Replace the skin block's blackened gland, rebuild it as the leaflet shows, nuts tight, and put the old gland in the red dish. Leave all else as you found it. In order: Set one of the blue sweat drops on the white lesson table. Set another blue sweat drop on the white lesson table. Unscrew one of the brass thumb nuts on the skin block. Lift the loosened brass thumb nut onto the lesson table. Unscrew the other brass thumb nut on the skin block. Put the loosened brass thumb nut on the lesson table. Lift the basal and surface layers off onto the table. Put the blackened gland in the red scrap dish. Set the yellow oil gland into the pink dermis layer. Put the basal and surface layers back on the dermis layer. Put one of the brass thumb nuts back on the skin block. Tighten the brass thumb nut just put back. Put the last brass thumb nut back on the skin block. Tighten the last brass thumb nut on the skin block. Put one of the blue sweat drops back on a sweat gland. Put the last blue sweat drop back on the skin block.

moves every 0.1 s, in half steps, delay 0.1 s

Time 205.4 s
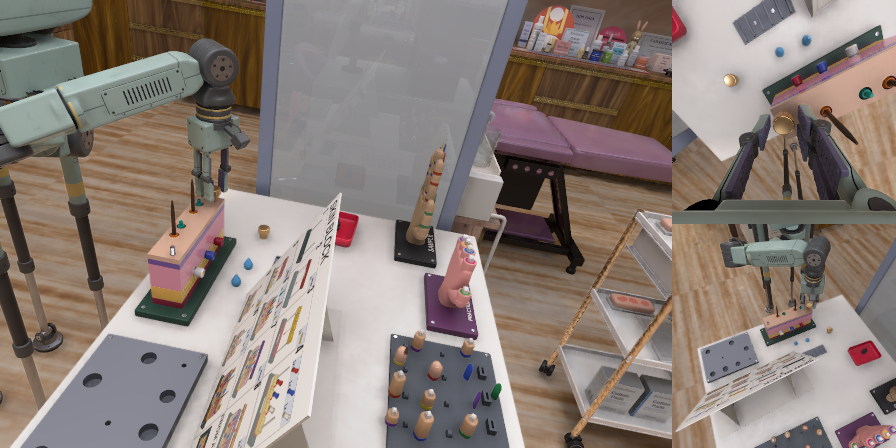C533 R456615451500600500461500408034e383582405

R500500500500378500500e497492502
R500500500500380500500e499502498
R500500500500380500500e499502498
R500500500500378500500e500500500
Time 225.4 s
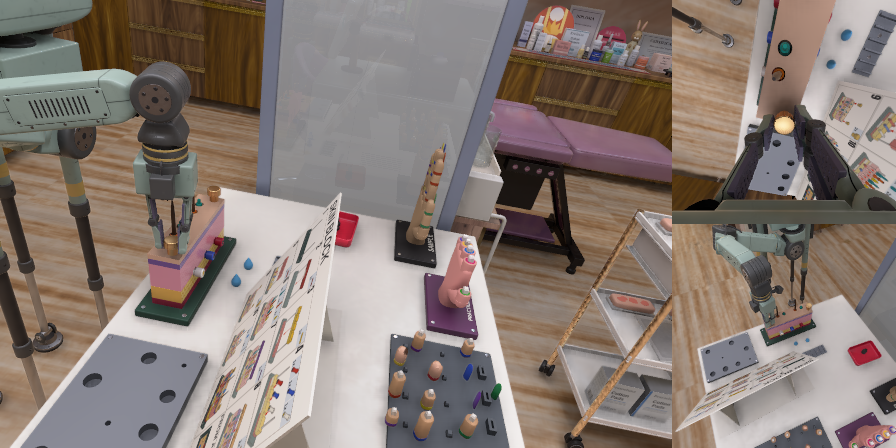C533 R449615403500600500600500502025e362576404

R502500499500612500500e502504499
R502500499500610500500
R502500499500612500500e502502499
R502500499500612500500e500500500
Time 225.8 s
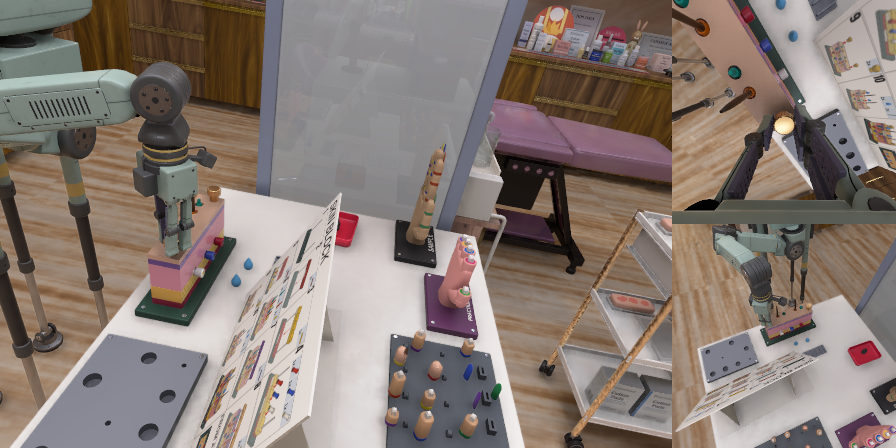C533 R449615403500600500562500422025e362576404

R502500499500612500500e502508496
R502500499498612501500e500500500
R502500499500610500500e500498500
R500500500499610498500e498498501
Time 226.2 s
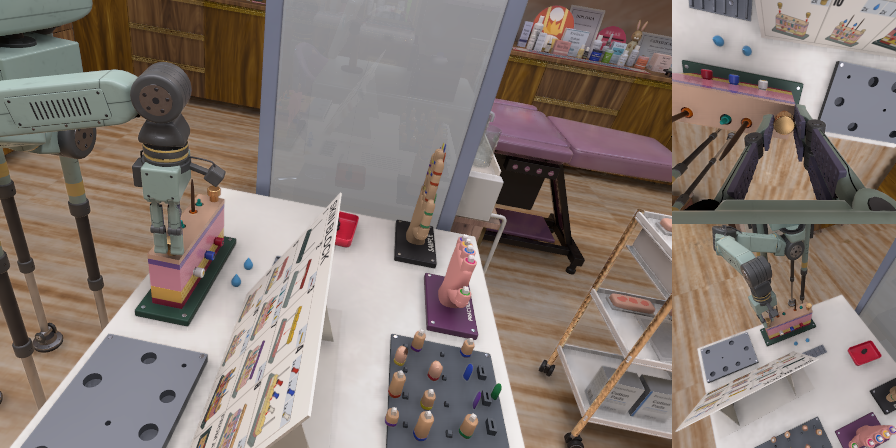C533 R449615403500600500485500401025e362576404

R500500500500612500500e499504498
R500500500500612500500e500500500
R500500500500612500500e500494503
R500500500498610501500e500500500
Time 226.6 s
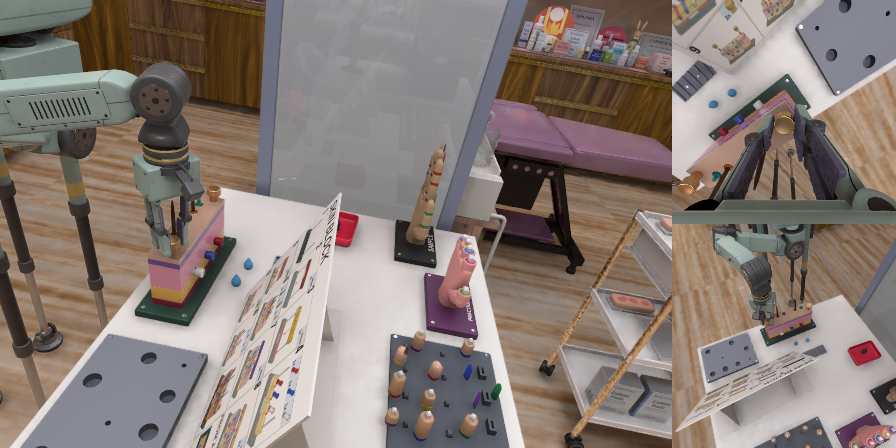C533 R449615403500600500417500445025e362576404

R500500500500608500500e500500500
R500500500500610500500e502504499
R500500500500594500500
R500500500500574500508
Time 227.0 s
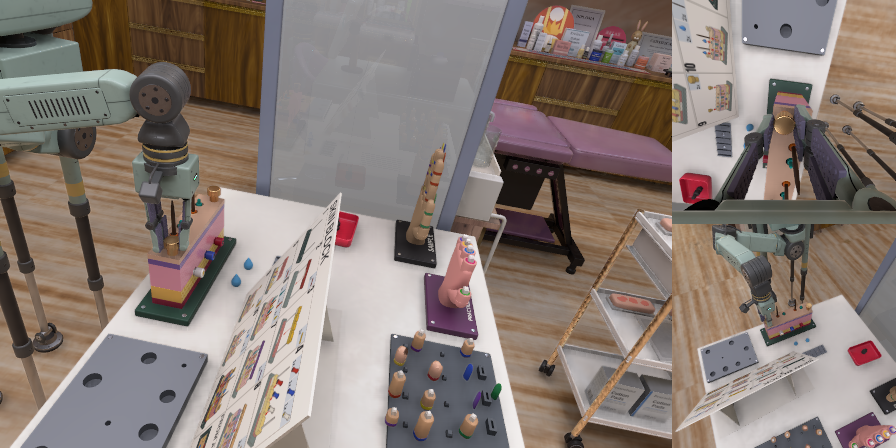C533 R449615403500600500402500520025e362576405

R500500500500526500500
R500500500500476500500
R500500500500428500500e508528487
R500500500500396500500
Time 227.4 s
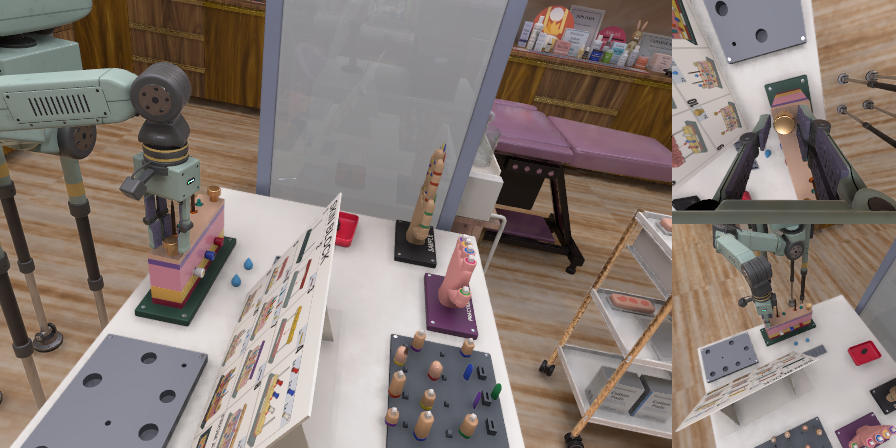C533 R449615403500600500404500527034e362577404

R500500500500380500500
R500500500500380500500e506512495
R500500500500378500500
R500500500498382501500e500500500
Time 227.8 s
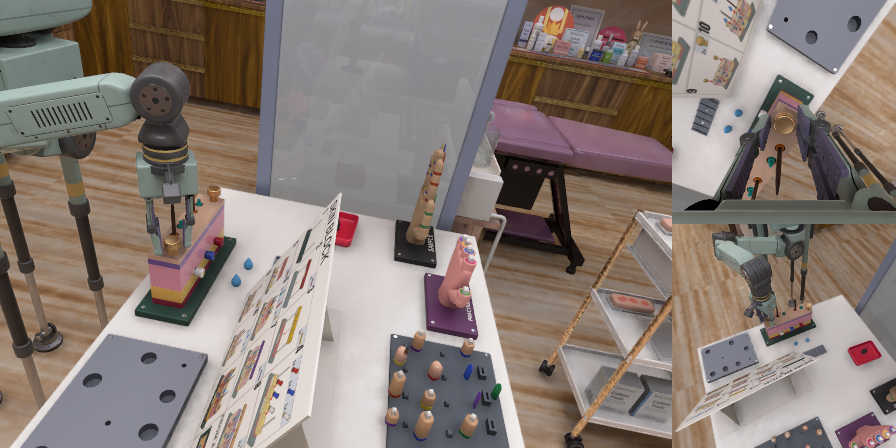C533 R449615403500600500417500444034e363582402

R500500500500378500500e500498500
R500500500500378500500e500502500
R500500500500382500500e500500500
R500500500500380500500e500500500
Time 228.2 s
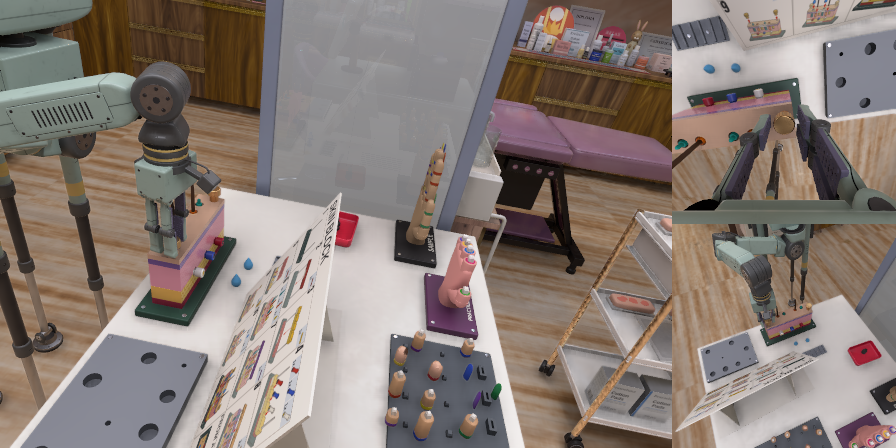C533 R449615403500600500492500400033e364582402

R500500500500378500500e497494502
R500502500500380500500
R500500500500378500500e498498501
R500500500500380500500
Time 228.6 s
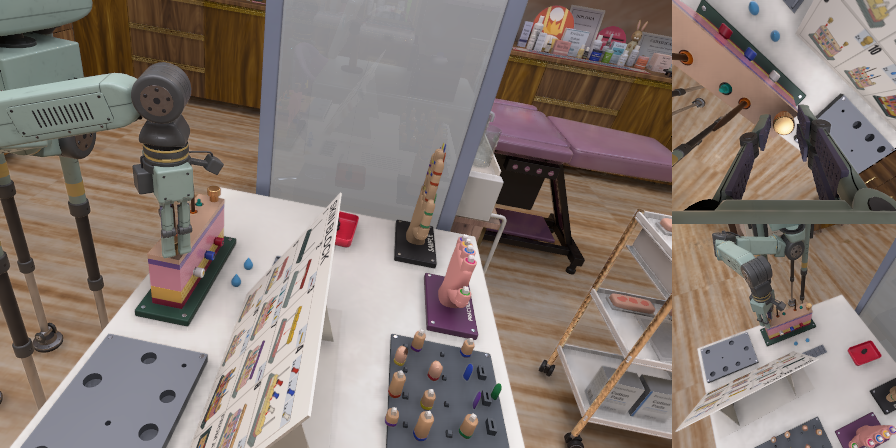C533 R449615403500600500572500431034e364582402

R499498498500378500500e497492502
R500500500500378500500
R500500500500378500500e497494502
R500502500500378500500e498498501
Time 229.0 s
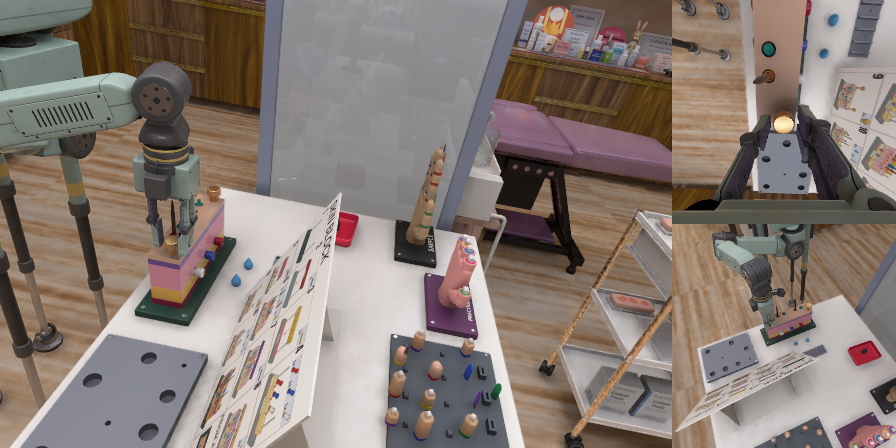C533 R449615403500600500599500513034e364582402

R500500500500378500500e500500500
R500500500500378500500e500500500
R502500499500382500500
R500500500500388500489
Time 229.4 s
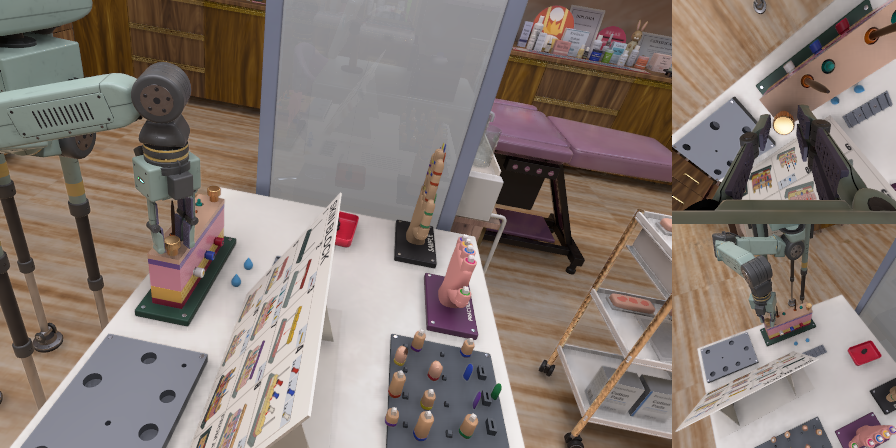C533 R449615403500600500552500585034e364583402

R500500500500428500500
R500500500500474500500
hold
R500500500500500500500
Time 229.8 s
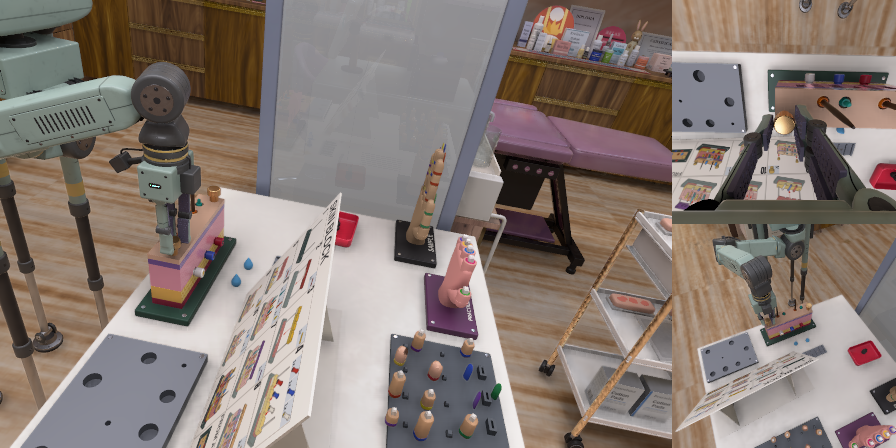C533 R449615403500600500511500599026e365586401

hold
hold
R500500500500534500500
R500500500500568500500
R500500500500590500500e490470510
